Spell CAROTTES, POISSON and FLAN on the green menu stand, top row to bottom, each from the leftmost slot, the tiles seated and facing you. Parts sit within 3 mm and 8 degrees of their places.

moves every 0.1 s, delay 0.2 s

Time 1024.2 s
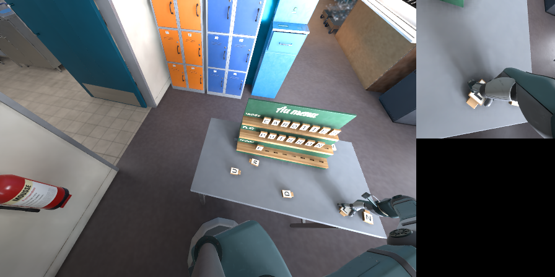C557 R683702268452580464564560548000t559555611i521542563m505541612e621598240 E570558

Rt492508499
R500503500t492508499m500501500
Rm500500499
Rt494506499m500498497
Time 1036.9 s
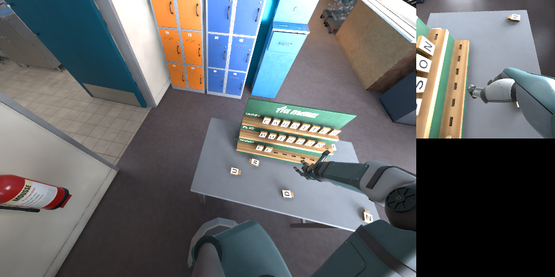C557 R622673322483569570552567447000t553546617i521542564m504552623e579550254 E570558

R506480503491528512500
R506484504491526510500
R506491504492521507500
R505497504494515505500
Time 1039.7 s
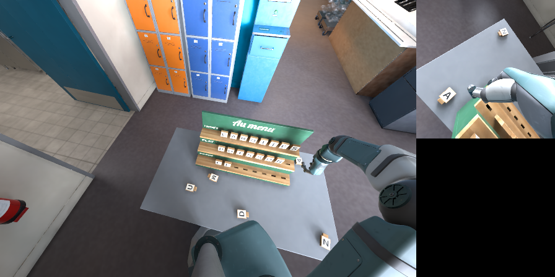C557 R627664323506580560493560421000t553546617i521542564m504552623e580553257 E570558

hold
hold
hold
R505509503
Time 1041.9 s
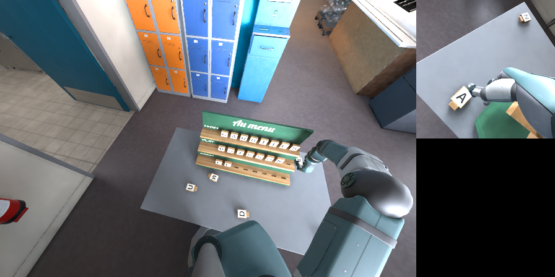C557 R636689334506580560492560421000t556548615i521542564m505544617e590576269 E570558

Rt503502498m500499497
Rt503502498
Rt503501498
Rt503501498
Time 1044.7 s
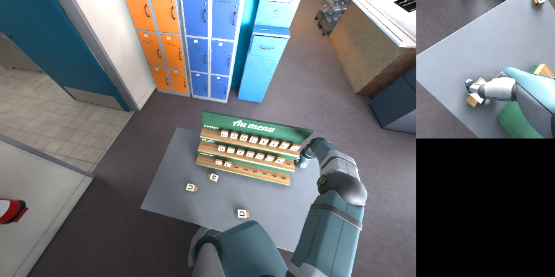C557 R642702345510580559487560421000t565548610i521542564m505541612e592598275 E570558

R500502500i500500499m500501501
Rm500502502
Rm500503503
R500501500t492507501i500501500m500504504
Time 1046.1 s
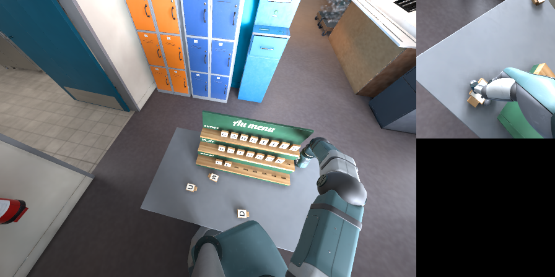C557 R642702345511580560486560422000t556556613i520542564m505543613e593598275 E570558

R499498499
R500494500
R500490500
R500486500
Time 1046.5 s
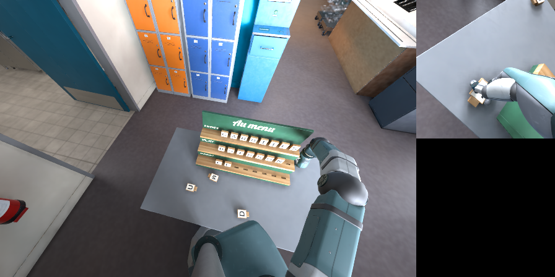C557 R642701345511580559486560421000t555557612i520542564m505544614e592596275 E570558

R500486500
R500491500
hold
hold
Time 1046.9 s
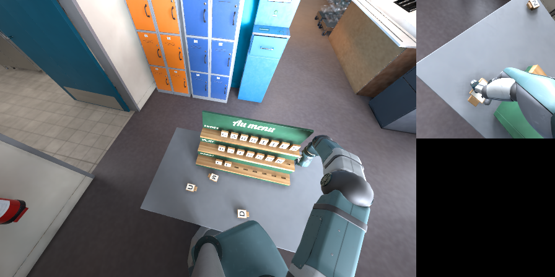C557 R642696345511580559486560422000t555558612i520542564m505544614e592593274 E570558

hold
Rt493503500m500505503
Rt492503500
Rm500505503
Rt493503500m500502502
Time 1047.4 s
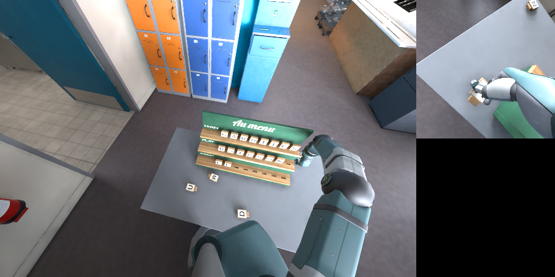C557 R642696345511580559486560421000t554558612i520542564m505548616e592593274 E570558

Rm500499501
Rm500497500
hold
hold
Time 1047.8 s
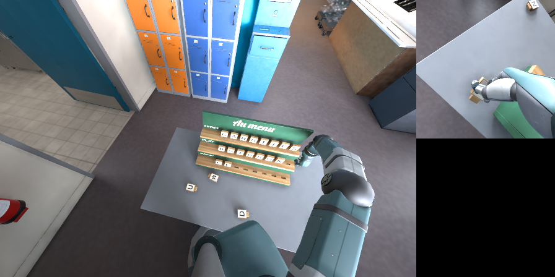C557 R642696345511580559486560421000t553558612i520542564m504552620e592593274 E570558

hold
R500493497501498500500
R499486494502496499500
R499481489503492498500
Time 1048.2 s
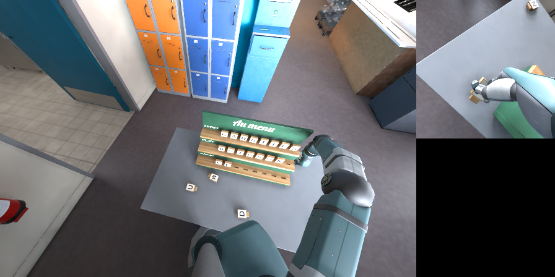C557 R642696345510580559486560421000t553558612i520542564m504551620e592591274 E570558

R498480485504488496500
R497479480506484494500
R495478477507481492500
R494479476506478491500
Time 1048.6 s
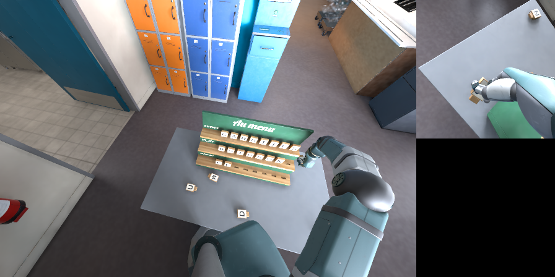C557 R641688340506576565500565424000t553558612i520542564m504551620e590577269 E570558

R494481477506476489500
R493484479506475487500
R492485480505475486500
R490486481504474484500
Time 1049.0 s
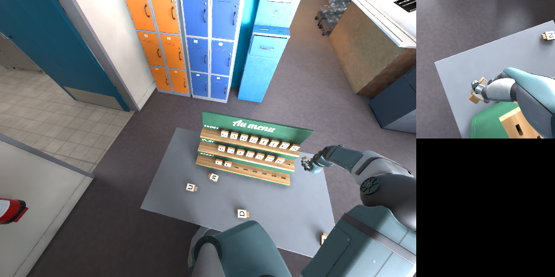C557 R638679331494569572533569436000t553558612i520542564m504551620e587561260 E570558

R488488483504473483500
R486489485503473481500
R484490486502474480500
R482492488501474479500
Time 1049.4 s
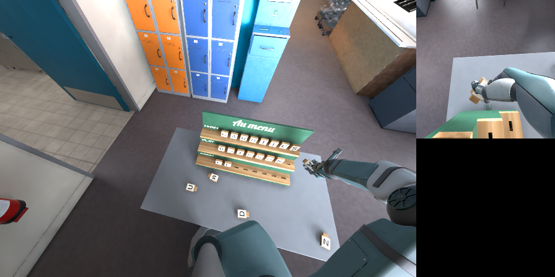C557 R633674324483568571569560460000t552558612i520542564m504551620e584552253 E570558

R480493490500474479500
R478494493499474478500
R475495494499475477500
R473497494499475476500
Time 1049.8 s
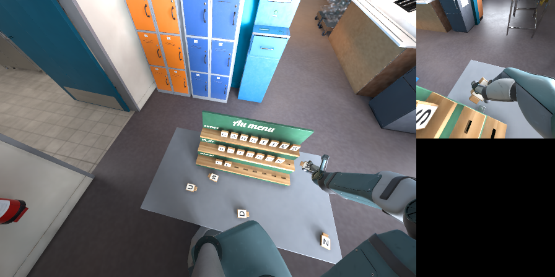C557 R625670318478573564593535492000t552558612i520542564m504551620e580547250 E570558

R471498495499476476500
R469499496499477476500
R467500497499477475500
R466502497499478475500
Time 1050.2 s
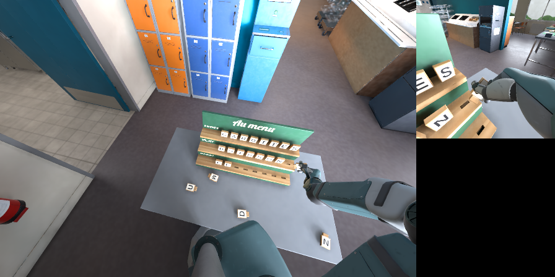C557 R615669315484581556597501526000t552558612i520542564m504551620e577546251 E570558

R465503498499479475500
R463505499499479475500
R461507499500480475500
R463509500500482477500
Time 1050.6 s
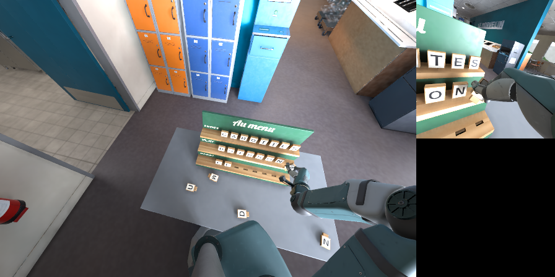C557 R602670313498586551578469554000t552558612i520542564m504551620e574549256 E570558

R466509501500484480500
R473510503501487484500
R481510504501491489500
R490507504
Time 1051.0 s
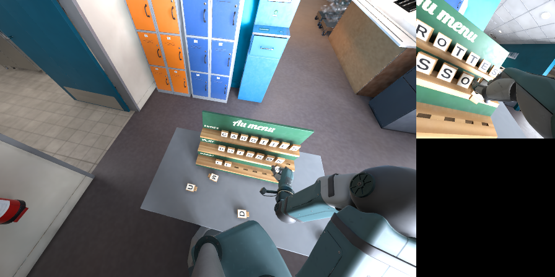C557 R588673313513585552549449571000t552558612i520542564m504551620e571557266 E570558

hold
hold
R499500500500500500500
hold
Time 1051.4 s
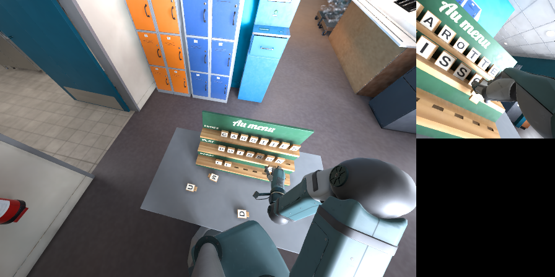C557 R585675314516583553541445573000t552558612i520542564m504551620e571559269 E570558

B493500500
B480500500
B465500500
R497498498501500499500 B453500500
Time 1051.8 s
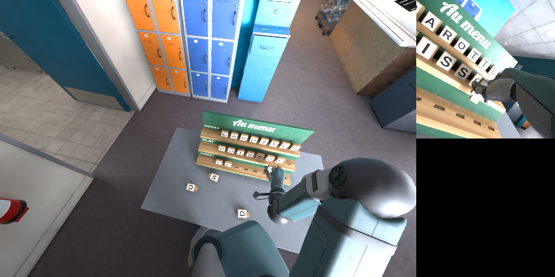C557 R584676314516583553541446573000t552558612i520542564m504551620e569559268 E570558

R499499499 B444500499
B439500499
B437500499
B439500500
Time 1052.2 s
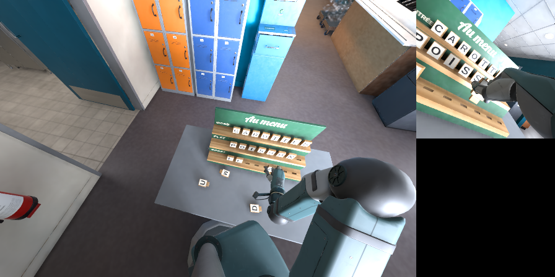C557 R585676314516583554540445573000t552558612i520542564m504551620e570560269 E570558

B446500500
B456500500
B468500500
B483500500
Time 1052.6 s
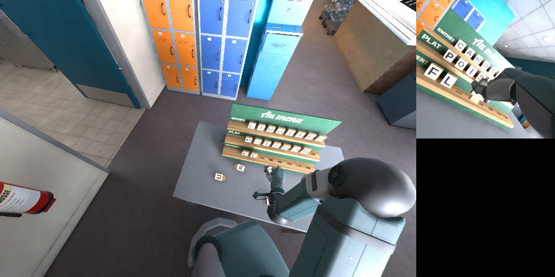C557 R585675314516583554540444573000t552558612i520542564m504551620e571560269 E570558

hold
hold
hold
hold
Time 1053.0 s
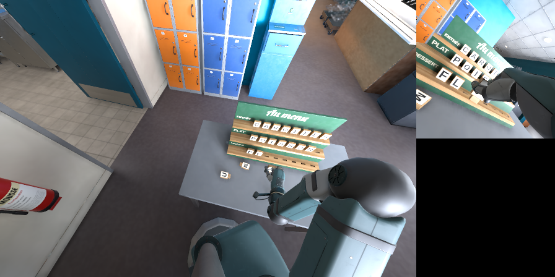C557 R585676314516583554540445573000t552558612i520542564m504551620e570560269 E570558

hold
hold
hold
hold
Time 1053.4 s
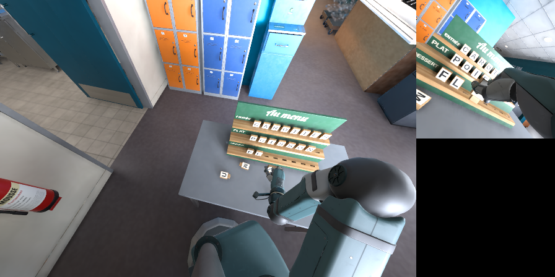C557 R585675314516583554540445573000t552558612i520542564m504551620e570560269 E570558

R503502509
R507504519
R511506529
R513507534500500500500
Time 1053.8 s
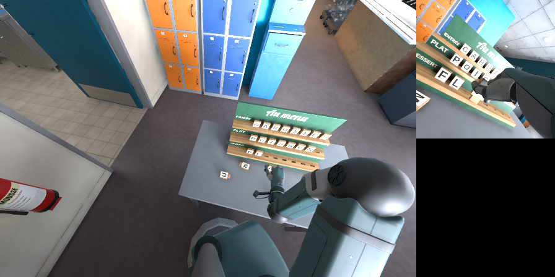C557 R586676318516583554540445573000t552558612i520542564m504551620e571561270 E570558

R513507536
R512506534
R510505527500500500500
R508503519
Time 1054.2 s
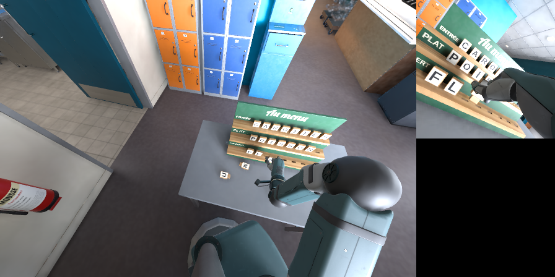C557 R592679333516583554540445573000t552558612i520542564m504551620e571564272 E570558

R504502510
hold
hold
hold
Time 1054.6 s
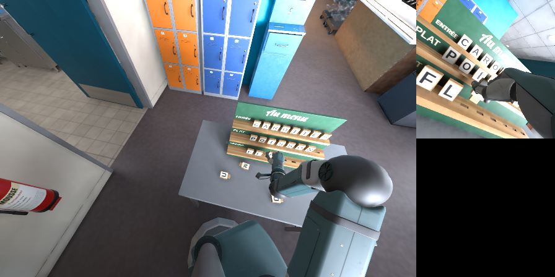C557 R594680338516583554540445573000t552558612i520542564m504551620e572566273 E570558

hold
R498503502495500503500
R497507504490500507500
R498507508488501508500
R500506510488501508500
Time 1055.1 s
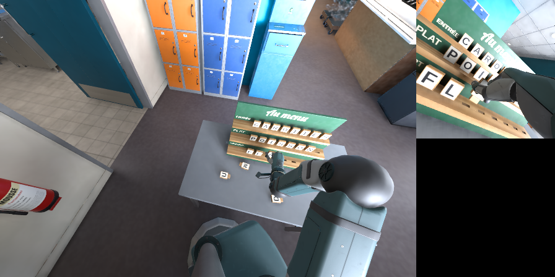C557 R593682339512587548542452577000t552558612i520542564m504551620e571564272 E570558

R502506510490501506500
R504507508493501504500
R505507506
R505506505
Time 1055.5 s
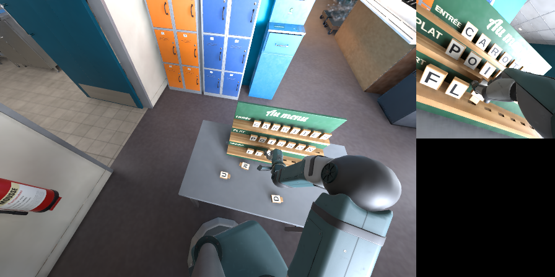C557 R593685342504593536547467582000t552558612i520542564m504551620e570563272 E570558

R504505503
R503503503
R503503502
R503503502
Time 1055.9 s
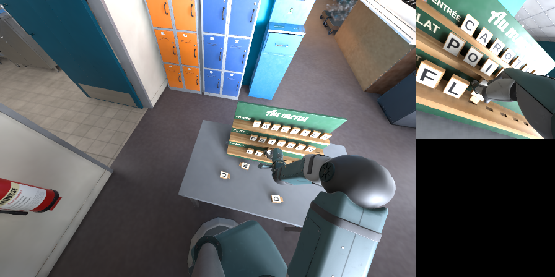C557 R595688344504594535547467582000t552558612i520542564m504551620e571565273 E570558

R503502502500500500500
R502502501
R501502499503500498500
R500502497507499495500
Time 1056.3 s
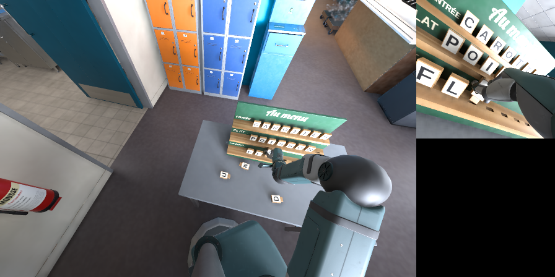C557 R596689345504594535548468582000t552558612i520542564m504551620e572566273 E570558

R499503496510499493500
R498504496511499493500
R499503497508499495500
hold
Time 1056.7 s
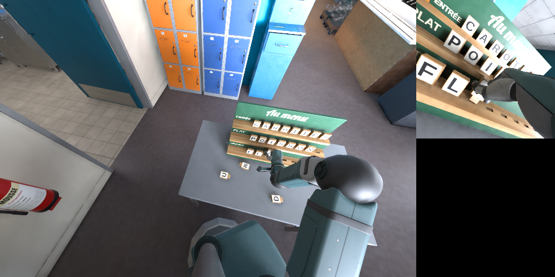C557 R596689344511588546543454578000t553558612i520542564m504551620e573571276 E570558

hold
hold
R499502498504499496500
R498504496508498493500
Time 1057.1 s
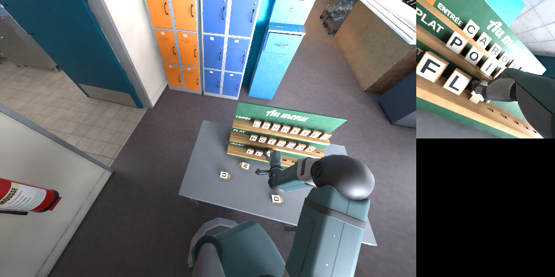C557 R596690344513586549542451576000t553558612i520542564m504551620e573573277 E570558

R497505496509498491500
R498506497508498492500
R499505497505499494500
R499504498503499496500
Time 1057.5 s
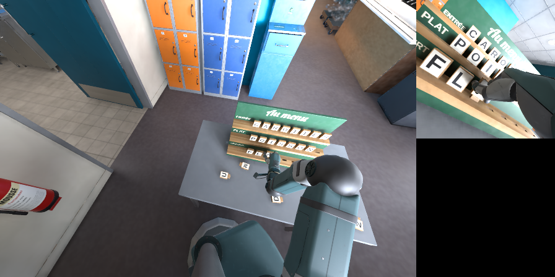C557 R595691343520579558534438571000t553559612i520542564m504551620e574580280 E570558

hold
R500502499
hold
hold
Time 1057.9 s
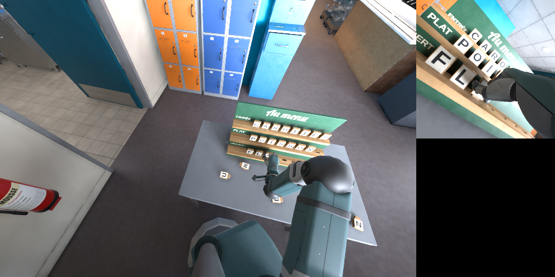C557 R595692342523576561531435570000t553559612i520542564m504551620e574582281 E570558

Rt506490503m501499501
Rt504489504m501497500
Rt502489505
Rt503489504m500498500
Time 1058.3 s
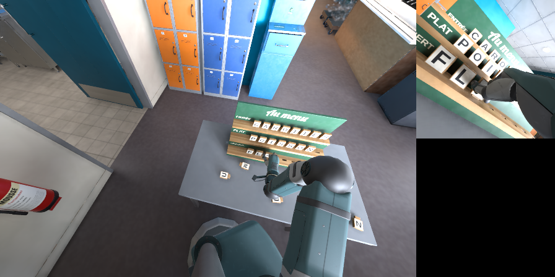C557 R595692342523576561531435570000t557552614i520542564m505550620e574582281 E570558

Rt503490503m499500501
Rt503493501m499502502
Rt504496499m499503502
Rt505496499m500503501
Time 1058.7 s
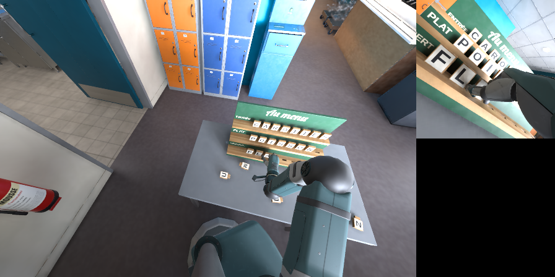C557 R595692342523576561531435570000t557543618i520542564m504549621e574582281 E570558

Rt501496500
Rt498497501
Rt496496502
Rt494495503
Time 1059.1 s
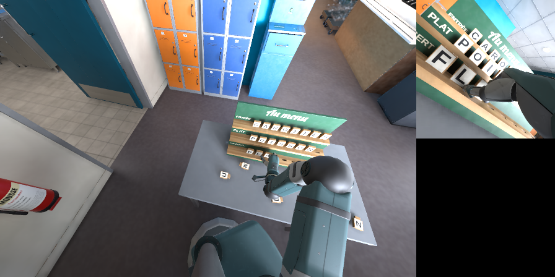C557 R595692342523576561531435570000t560539617i520542564m504552622e574582281 E570558

Rt493495503
hold
Rt497496502
R501501498t499501500
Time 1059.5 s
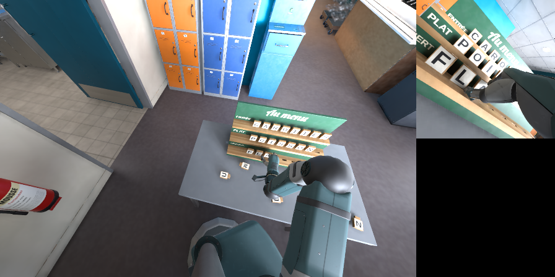C557 R595692342522576561531435570000t555538619i520542564m504552622e574582281 E570558

R502500488499502503500t502501499m500499501
R504499475498504507500
R509498463498508513500t503501499
R514499456497512519500t498500500
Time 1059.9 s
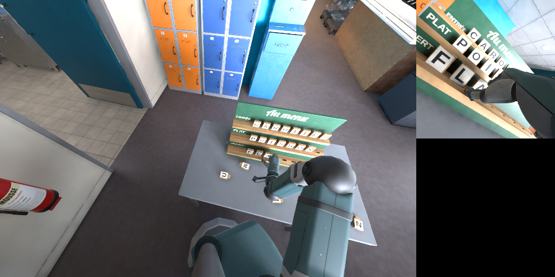C557 R595692337520578559537438569000t556539618i520542564m504552623e575580279 E570558

R518501453497516524500t496500501m500501500
R519502453497519527500
R518502455498520527500
R517502456499522527500
